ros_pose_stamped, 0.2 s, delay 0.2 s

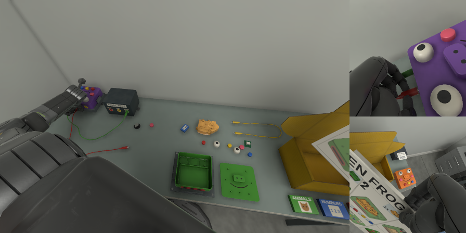R 317 -405 572, -19 11 -97, 84 -49 -23, 0, tips 16 41 124, 21 53 125, 5 52 124, -13 50 122, -27 51 108. L 235 790 33, 15 14 -98, 46 -88 -5, 0, tips 17 -36 105, 19 -56 107, 7 -45 63, -10 -43 56, -22 -41 51. Base. Head 30 52. Camera 54 38 664, 53 31 -79, 50 -87 0
right_pose: {position: {x: 0.3171, y: -0.4054, z: 0.5717}, orientation: {x: -0.862, y: -0.494, z: 0.056, w: 0.098}}
right_gripper: {position: 0.0000}
right_thumb: {thumb_x: 0.0158, thumb_y: 0.0406, thumb_z: 0.1237}
right_index: {index_x: 0.0210, index_y: 0.0531, index_z: 0.1251}
right_middle: {middle_x: 0.0051, middle_y: 0.0517, middle_z: 0.1242}
right_ring: {ring_x: -0.0133, ring_y: 0.0497, ring_z: 0.1224}
right_little: {little_x: -0.0275, little_y: 0.0509, little_z: 0.1084}
left_pose: {position: {x: 0.2350, y: 0.7900, z: 0.0329}, orientation: {x: -0.966, y: -0.235, z: -0.091, w: 0.048}}
left_gripper: {position: 0.0000}
left_thumb: {thumb_x: 0.0165, thumb_y: -0.0358, thumb_z: 0.1052}
left_index: {index_x: 0.0186, index_y: -0.0562, index_z: 0.1074}
left_middle: {middle_x: 0.0067, middle_y: -0.0450, middle_z: 0.0627}
left_ring: {ring_x: -0.0101, ring_y: -0.0426, ring_z: 0.0562}
left_little: {little_x: -0.0217, little_y: -0.0414, little_z: 0.0511}
base: {forward: 0.0000, left: 0.0000, turn_left: 0.000}
head: {pan: 0.524, tilt: 0.907}

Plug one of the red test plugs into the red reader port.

right_pose: {position: {x: 0.3172, y: -0.4052, z: 0.5726}, orientation: {x: -0.862, y: -0.494, z: 0.056, w: 0.099}}
right_thumb: {thumb_x: 0.0182, thumb_y: 0.0707, thumb_z: 0.1086}
right_index: {index_x: 0.0191, index_y: 0.0327, index_z: 0.1151}
right_middle: {middle_x: 0.0051, middle_y: 0.0436, middle_z: 0.1200}
right_ring: {ring_x: -0.0126, ring_y: 0.0482, ring_z: 0.1218}
left_pose: {position: {x: 0.2463, y: 0.7909, z: 0.0344}, orientation: {x: -0.967, y: -0.234, z: -0.091, w: 0.048}}
left_thumb: {thumb_x: 0.0215, thumb_y: -0.0588, thumb_z: 0.0912}
left_index: {index_x: 0.0236, index_y: -0.0331, index_z: 0.0904}
left_middle: {middle_x: 0.0067, middle_y: -0.0447, middle_z: 0.0634}
left_ring: {ring_x: -0.0106, ring_y: -0.0421, ring_z: 0.0567}
left_little: {little_x: -0.0212, little_y: -0.0411, little_z: 0.0510}
head: {pan: 0.525, tilt: 0.907}
